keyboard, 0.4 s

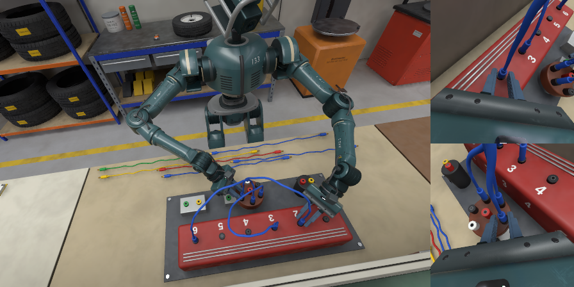R 44 722 342, 66 70 -28, -39 0 -92, 23. L 255 705 230, -57 70 -43, -60 0 80, 23. Base. Camera 832, -6 76 64, 100 8 0

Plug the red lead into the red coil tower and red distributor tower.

R> a28 r21 w11 q1 j1 L> d23 r21 w18 i1 l2
